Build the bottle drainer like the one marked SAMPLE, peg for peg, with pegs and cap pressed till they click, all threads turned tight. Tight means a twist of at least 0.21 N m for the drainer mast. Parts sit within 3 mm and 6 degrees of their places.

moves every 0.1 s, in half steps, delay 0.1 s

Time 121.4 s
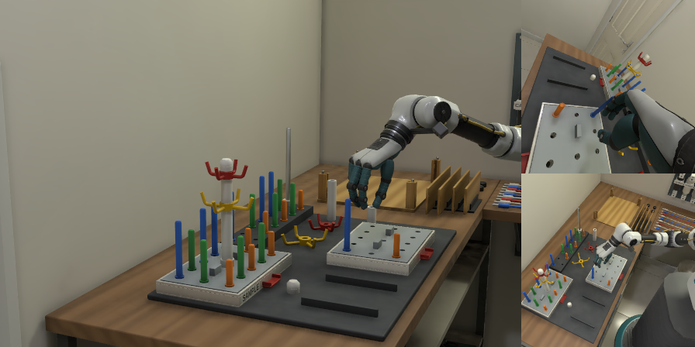C512 R556592646487599492416485448026t516526624i524567626m506567625r490540566l479539559e658570673

R413474560508536500500
R405476551510536498500
R398482541510534495500
R395490535510530495500
R395500535510528495500
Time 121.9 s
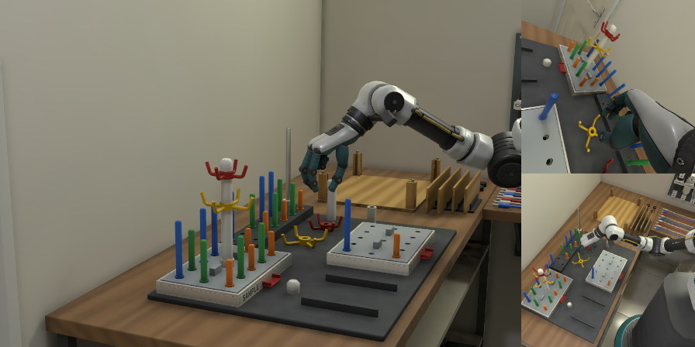C512 R532587659489599502404490474026t516526624i524567626m506567625r490540566l479539559e632573657

R399506540508528497500
R404508546508528497500
R405510551506526497500
R412510549506526497500
R422512545504526498500
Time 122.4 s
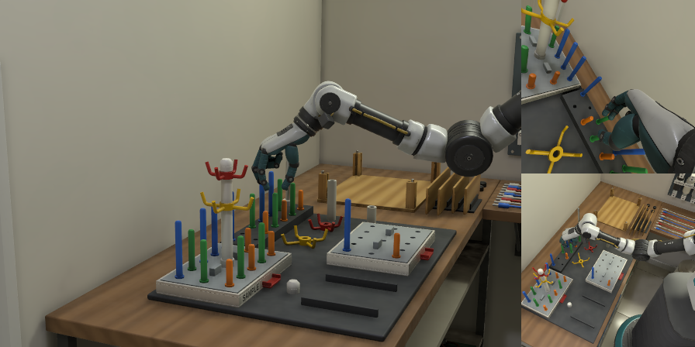C512 R507590672494599508400495497026t516526624i524567626m506567625r490540566l479539559e608561645

R443516531506520500500
R469524515504512501500
R490530505503506503500
R500534500
R503530497
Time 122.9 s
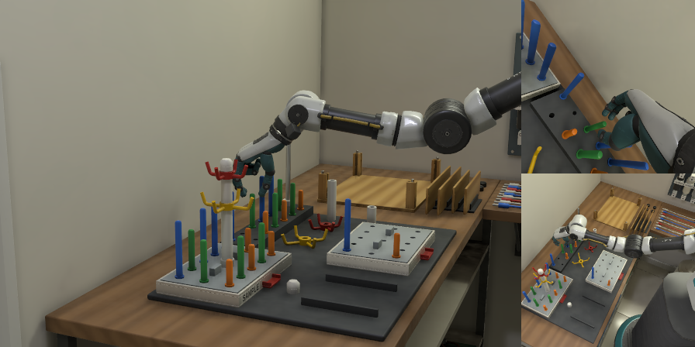C512 R499597677495599511400495507026t516526624i524567626m506567625r490540566l479539559e600552642

hold
R503502497
hold
hold
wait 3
R506494497
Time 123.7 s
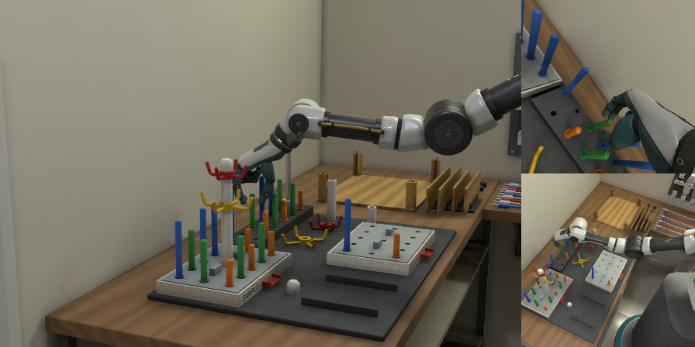C512 R499600676495599511400494507026t516526624i524567626m506567625r490540566l479539559e600553642

hold
hold
hold
Rt499504500i500494499m500496500
hold
Rt500504500i500494500m500496500
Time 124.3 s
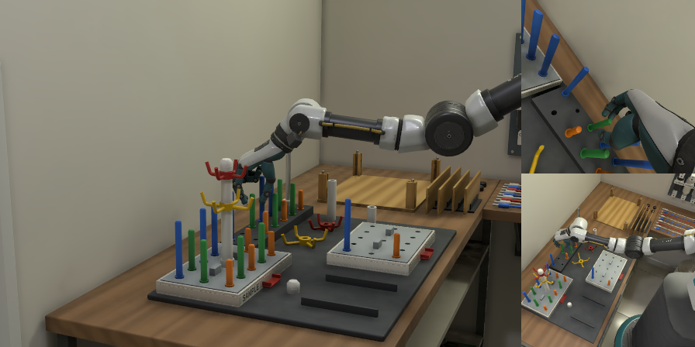C512 R499599676495599511400494507020t515529624i524563625m506565625r490540566l479539559e600553642

Rt500504500i500496500m500495500
Ri500496500
Rt500504500i500495500m500495500
Rt500504500m500495500
Rt500504500
